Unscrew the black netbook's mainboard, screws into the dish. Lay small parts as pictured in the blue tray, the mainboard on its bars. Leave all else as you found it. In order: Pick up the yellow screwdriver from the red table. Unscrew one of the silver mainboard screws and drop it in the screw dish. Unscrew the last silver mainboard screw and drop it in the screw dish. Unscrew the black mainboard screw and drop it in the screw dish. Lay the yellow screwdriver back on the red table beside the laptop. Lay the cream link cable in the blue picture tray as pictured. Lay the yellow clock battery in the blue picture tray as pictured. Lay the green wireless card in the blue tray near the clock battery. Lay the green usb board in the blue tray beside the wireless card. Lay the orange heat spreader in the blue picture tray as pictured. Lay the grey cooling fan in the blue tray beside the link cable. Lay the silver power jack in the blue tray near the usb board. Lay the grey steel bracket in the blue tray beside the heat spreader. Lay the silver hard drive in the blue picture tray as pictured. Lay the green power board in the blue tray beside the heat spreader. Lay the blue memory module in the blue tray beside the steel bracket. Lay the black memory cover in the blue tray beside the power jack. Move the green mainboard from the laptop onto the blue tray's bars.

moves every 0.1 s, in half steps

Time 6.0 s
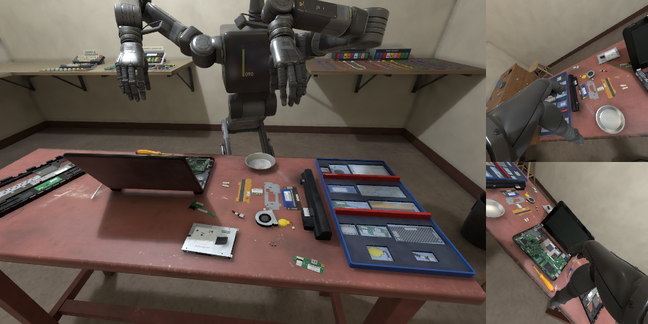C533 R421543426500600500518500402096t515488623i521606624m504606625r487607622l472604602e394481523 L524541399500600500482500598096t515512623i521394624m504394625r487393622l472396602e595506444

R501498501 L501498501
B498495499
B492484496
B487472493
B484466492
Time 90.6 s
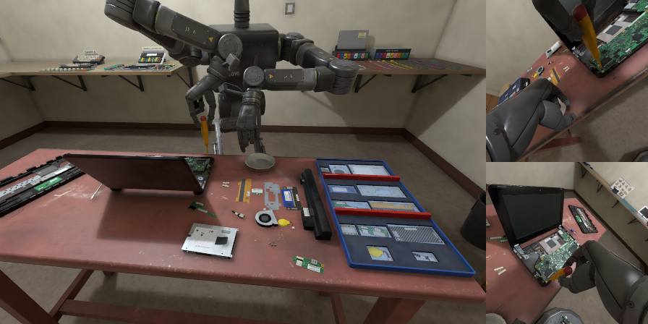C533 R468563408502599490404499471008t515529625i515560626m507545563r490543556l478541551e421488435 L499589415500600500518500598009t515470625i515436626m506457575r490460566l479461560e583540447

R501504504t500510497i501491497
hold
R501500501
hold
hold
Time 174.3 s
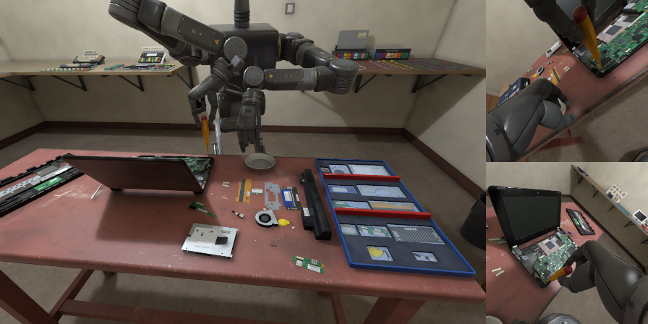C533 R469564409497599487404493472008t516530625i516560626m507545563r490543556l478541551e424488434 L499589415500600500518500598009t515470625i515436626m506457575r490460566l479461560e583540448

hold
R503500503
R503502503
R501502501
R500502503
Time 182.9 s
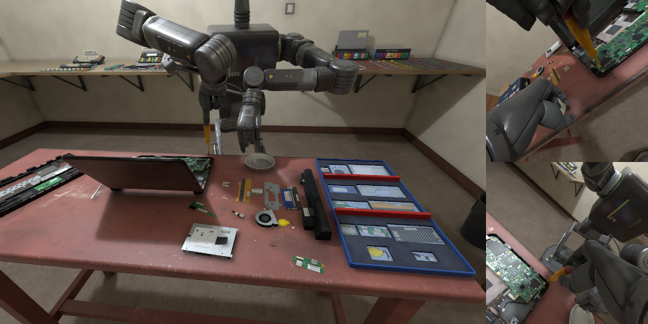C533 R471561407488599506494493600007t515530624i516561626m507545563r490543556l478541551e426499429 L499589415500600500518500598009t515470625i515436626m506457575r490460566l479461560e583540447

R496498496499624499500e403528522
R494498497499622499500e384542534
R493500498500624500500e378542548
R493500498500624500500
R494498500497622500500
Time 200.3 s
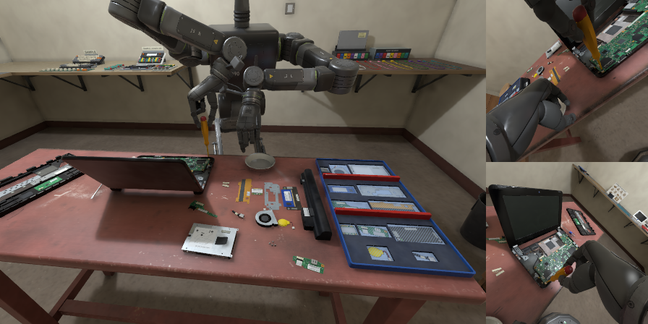C533 R468564408497599489404494471007t515530624i515561626m507545563r490543556l478541551e424488434 L499589415500600500518500598009t515470625i515436626m506457575r490460566l479461560e583540447

R501490501
R501482501
R501484501
R500492503
hold
hold
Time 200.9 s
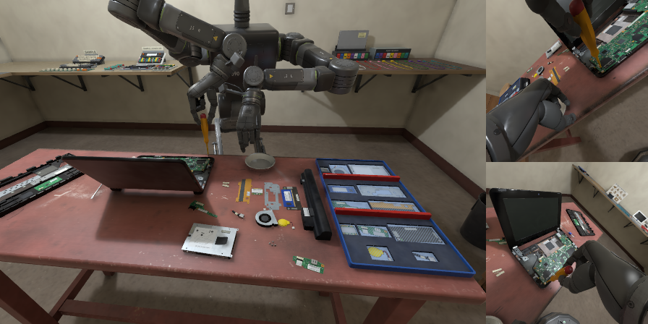C533 R468562408497599489404494471008t515530624i515561626m507545563r490543556l478541551e424487434 L499589415500600500518500598009t515470625i515436626m506457575r490460566l479461560e583540447

hold
Rt500509498i502489497
hold
hold
R500502503499500499500
R501506504
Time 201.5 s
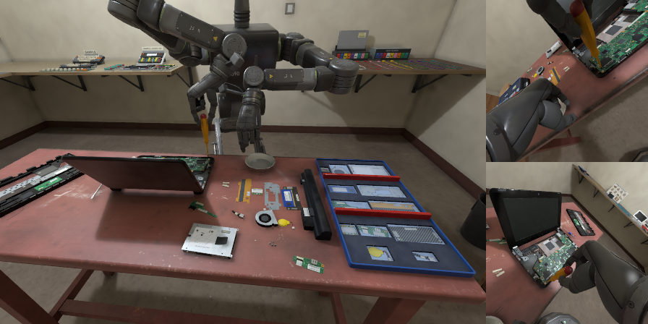C533 R468562408498599488404494471008t515529624i516560626m507545563r490543556l478541551e424487434 L499589415500600500518500598009t515470625i515436626m506457575r490460566l479461560e583540447

R501506504
hold
hold
R500498503
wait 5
R501502501
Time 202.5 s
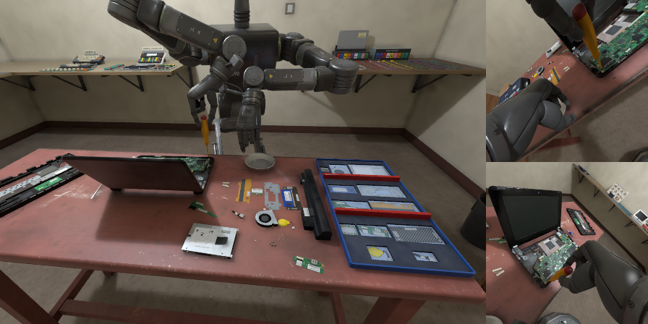C533 R468563408498599488404494471008t515529624i516560626m507545563r490543556l478541551e424487434 L499589415500600500518500598009t515470625i515436626m506457575r490460566l479461560e583540447

R501506501
R500506503499500501500
hold
hold
hold
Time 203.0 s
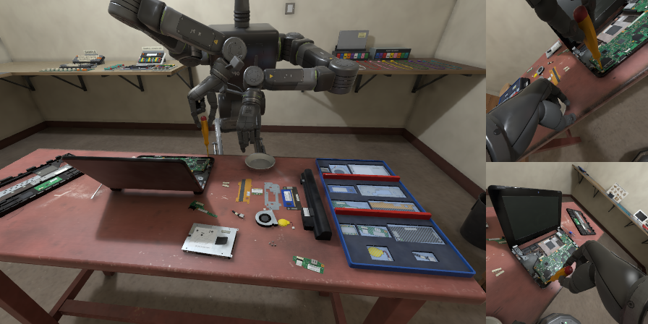C533 R468564408497599487404494471008t515529624i516560626m507545563r490543556l478541551e424488434 L499589415500600500518500598009t515470625i515436626m506457575r490460566l479461560e583540447

hold
R501500501t502510498i501491497
hold
hold
hold
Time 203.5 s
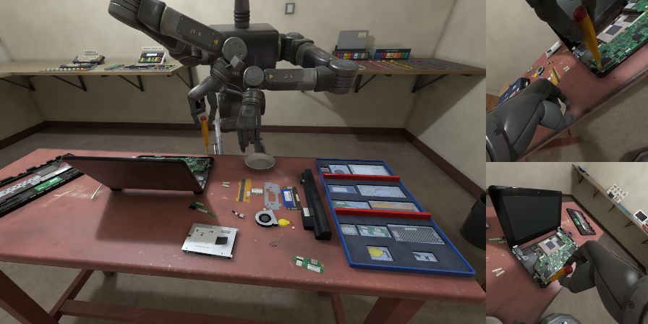C533 R468564408497599487404494471008t515530625i516560626m507545563r490543556l478541551e424488434 L499589415500600500518500598009t515470625i515436626m506457575r490460566l479461560e583540447

R500496503
R500494503
R501494501
hold
R503500503
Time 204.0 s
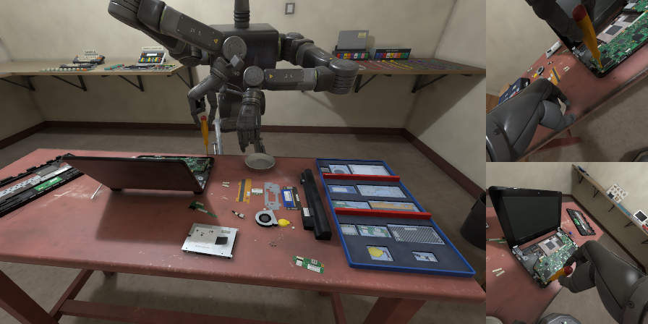C533 R468563408497599488404494471008t515530625i516560626m507545563r490543556l478541551e424488434 L499589415500600500518500598009t515470625i515436626m506457575r490460566l479461560e583540447

R501504501
R501504501
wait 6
R500498503
R500500503
hold
hold
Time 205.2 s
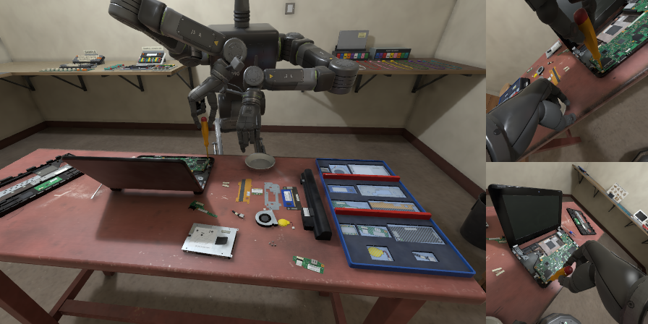C533 R469565408497599487404494471008t515530625i516560626m507545563r490543556l478541551e424488434 L499589415500600500518500598009t515470625i515436626m506457575r490460566l479461560e583540447

hold
hold
hold
R501500501
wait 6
R500494503
R500488503
hold
hold
R503496503
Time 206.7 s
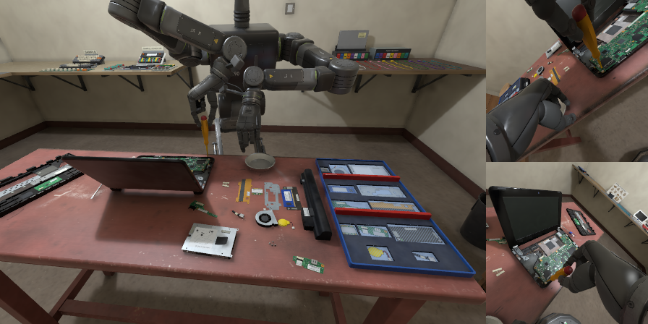C533 R468563408497599487404494471008t515530625i516560626m507545563r490543556l478541551e424488434 L499589415500600500518500598009t515470625i515436626m506457575r490460566l479461560e583540447

R504498504
R504498504
hold
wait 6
R501498501
R501500501
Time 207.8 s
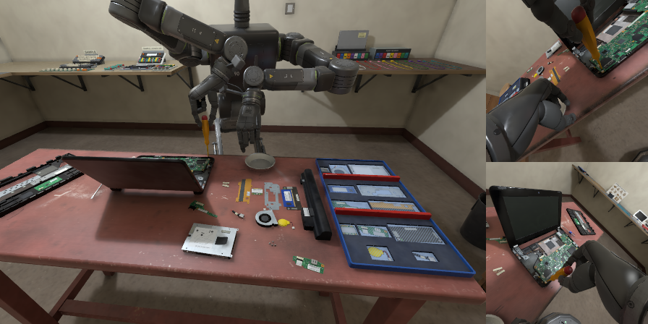C533 R469563409497599488404494471008t515530625i516560626m507545563r490543556l478541551e425488434 L499589415500600500518500598009t515470625i515436626m506457575r490460566l479461560e583540447

R501504501t500510497
hold
hold
hold
hold
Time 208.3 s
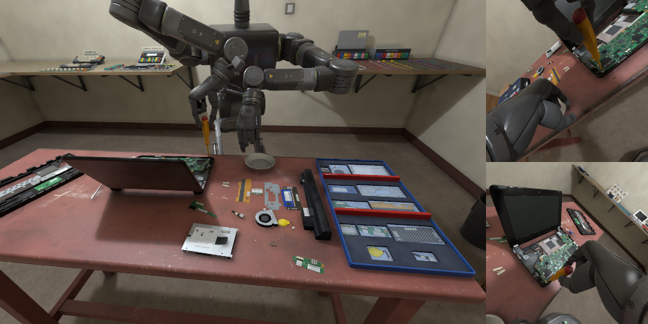C533 R469564409497599487404494471008t515530624i516560626m507545563r490543556l478541551e425488434 L499589415500600500518500598009t515470625i515436626m506457575r490460566l479461560e583540447

hold
hold
hold
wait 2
R500500503500492500500
R499500501500456500500e471490513
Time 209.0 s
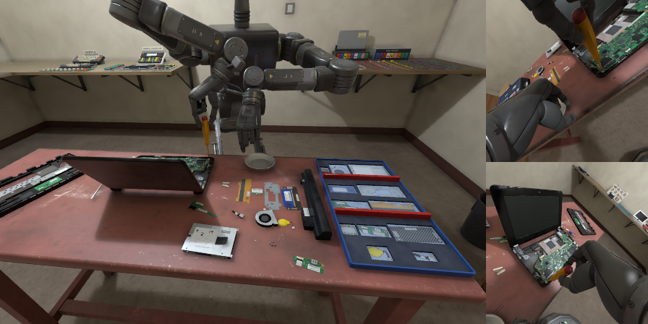C533 R469564409497599487405494470008t515530624i516560626m507545563r490543556l478541551e424488434 L499589415500600500518500598009t515470625i515436626m506457575r490460566l479461560e583540447

R496500501500414500500
R493500501501392499500
R493500501501386499500e382512553
R494500497499384499500
R497500497499384499500
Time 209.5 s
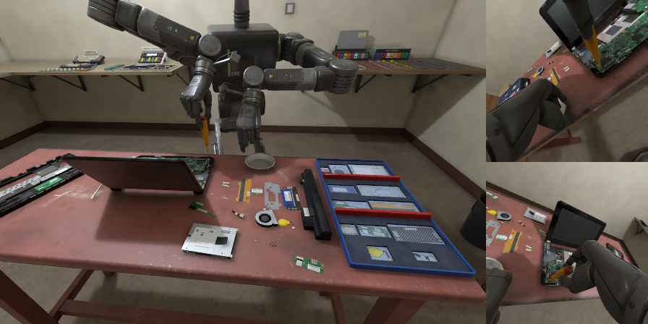C533 R468564408508599491462495408008t515530624i516560626m507545563r490543556l478541551e401489444 L499589415500600500518500598009t515470625i515436626m506457575r490460566l479461560e583540447

R497500497500392500500e383550577
R499500499500400500500
R501500499499410499500e437536556
R501500499499420499500
R501500499499430499500
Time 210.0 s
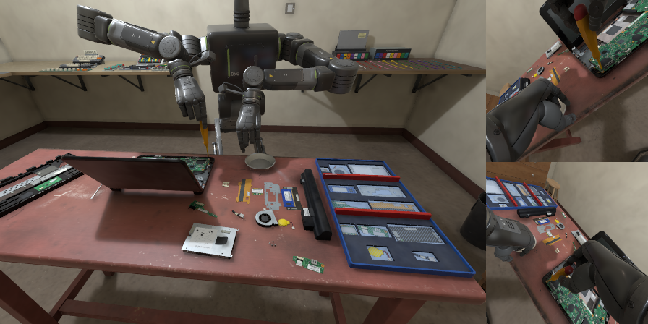C533 R468564407512599500543495410008t515530624i516560626m507545563r490543556l478541551e381499459 L499589415500600500518500598009t515470625i515436626m506457575r490460566l479461560e583540447

R503500497499434499500
R502500496499434499500e490536498
R503500497500432500500e495550486
R501500499500432500500e499558476
R504500499500424500500e512560466
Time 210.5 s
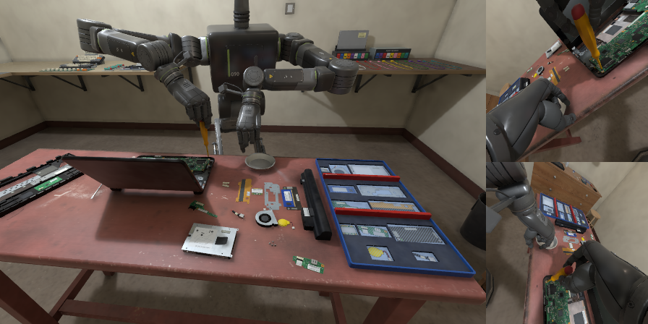C533 R468564406510599507585495448008t515530624i516560626m507545563r490543556l478541551e379508458 L499589415500600500518500598009t515470625i515436626m506457575r490460566l479461560e584540447

R504500499500412497500
R507500502500402497500
R507500502501394499500
R510500502500388500500
R508500503500384500500
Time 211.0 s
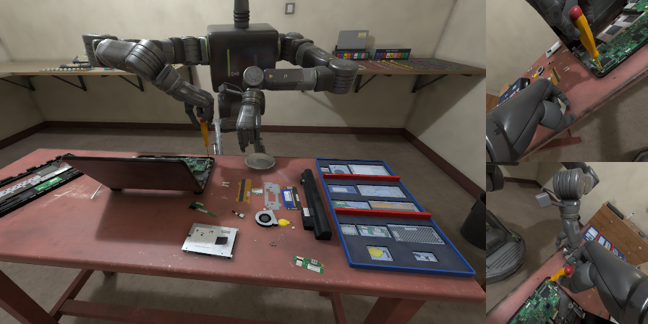C533 R469564406502599512595495530008t515530624i516560626m507545563r490543556l478541551e391516443 L499589415500600500518500598009t515470625i515436626m506457575r490460566l479461560e583540447

R508500506501384499500e601506427
R508500506501384499500e605494437
R507500507500384500500e606486447
R505500506499384501500e599484459
R505500509499384501500e591462472
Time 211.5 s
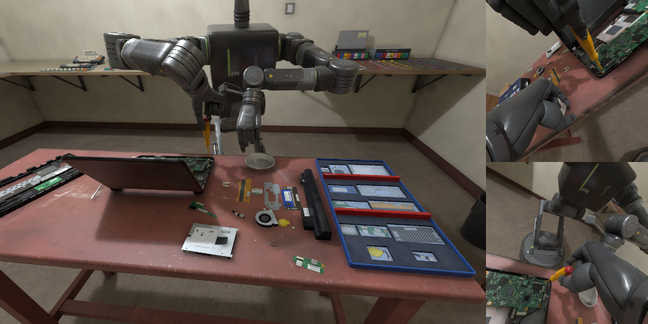C533 R470564407491599508526494596007t515530624i515560626m507545563r490543556l478541551e416514429 L499589415500600500518500598009t515470625i515436626m506457575r490460566l479461560e583540447

R504500510500384503500e587434484
R501498507500402503500e571426497
R498498504501442501500
hold
R499500501500496500500
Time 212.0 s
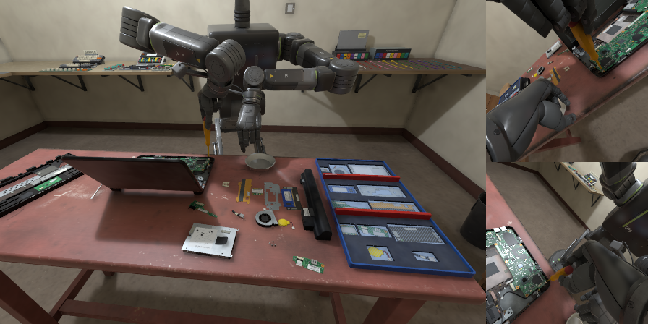C533 R470564408487599501462494592007t515530624i515560626m507545563r490543556l478541551e428503427 L499589415500600500518500598009t515470625i515436626m506457575r490460566l479461560e583540448

hold
hold
hold
hold
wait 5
Rt502510497
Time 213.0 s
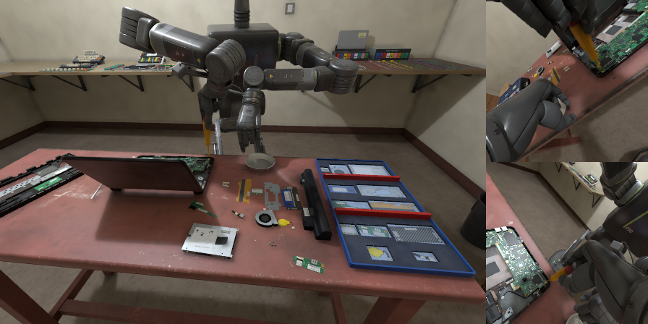C533 R470564408487599501461494592007t515530624i515560626m507545563r490543556l478541551e429503427 L499589415500600500518500598009t515470625i515436626m506457575r490460566l479461560e583540448

hold
hold
hold
hold
R501500504
hold
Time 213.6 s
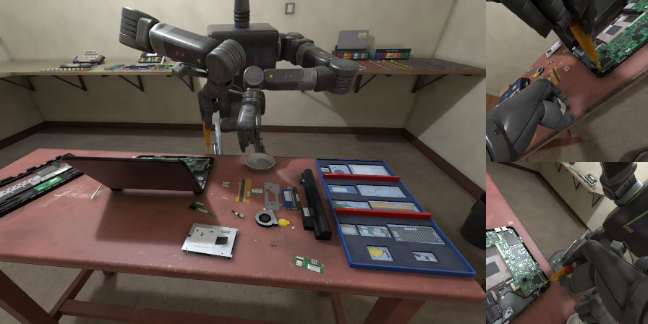C533 R470564408487599501461494592007t516530624i515560626m507545563r490543556l478541551e429503427 L499589415500600500518500598009t515470625i515436626m506457575r490460566l479461560e583540448

R500496503
R499486501
R500474503e501484504
R501476501
hold
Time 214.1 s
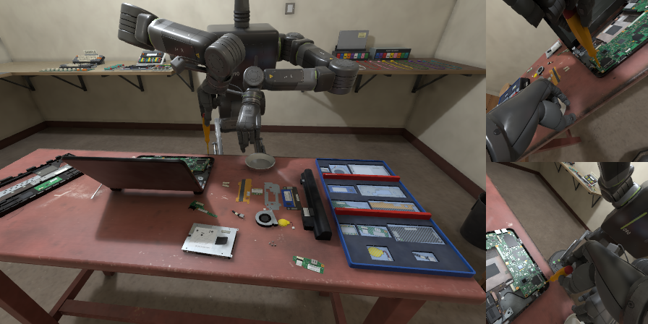C533 R470561408487599501462494592008t516530624i515560626m507545563r490543556l478541551e428500428 L499589415500600500518500598009t515470625i515436626m506457575r490460566l479461560e583540447

hold
hold
R500498503
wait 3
R500498500500544500500
R500500497500590500500t500510498e462512506
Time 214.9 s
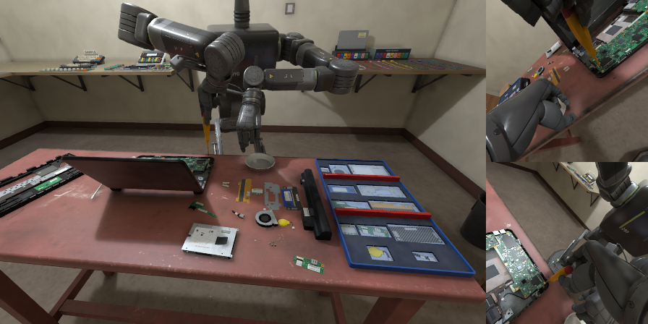C533 R471561408487599502471494595008t516530624i515560626m507545563r490543556l478541551e427501428 L499589415500600500518500598009t515470625i515436626m506457575r490460566l479461560e583540447

R497500494500612500500
R496498496500614500500e426504523
R496500498500614500500
R497498500499614499500e394526542
R497498500499616499500
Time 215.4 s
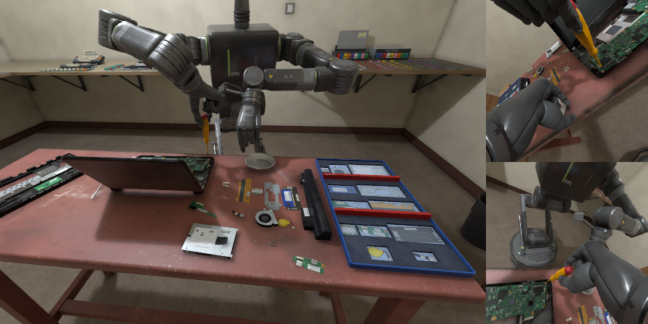C533 R470561407494599512564495577008t515530624i515560626m507545563r490543556l478541551e407504434 L499589415500600500518500598009t515470625i515436626m506457575r490460566l479461560e583540447

R494498500499616499500
R494498500499614501500
R497498503499612501500e418492577
R498498504499604499500 Le500504503
R498496504499596499500e453474564
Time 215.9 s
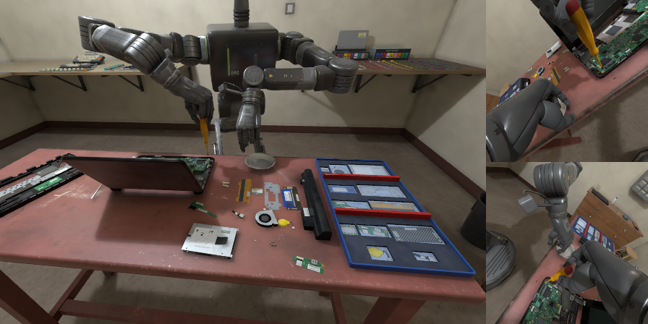C533 R469561406506599511599495489008t515530624i515560626m507545563r490543556l478541551e385504452 L499588415500600500518500598009t515470625i515436626m506457575r490460566l479461560e583540448

R497502506500588500500
R500494503499576501500
R500498506500566500500
R500498506500564500500e499470517
R500498506500564500500e496496507
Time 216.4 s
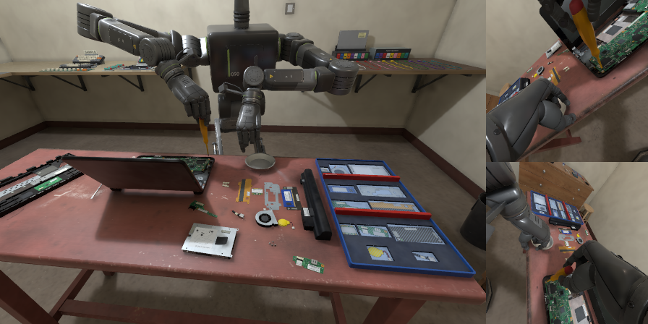C533 R468562407511599505572495430008t515530624i515560626m507545563r490543556l478541551e380496461 L499589415500600500518500598009t515470625i515436626m506457575r490460566l479461560e584541448

R501498504500566500500e497514494
R500500503500568500500e506524480
R500498503499578501500e517522465
R501498504499592501500e539520442
R503498506500606500500
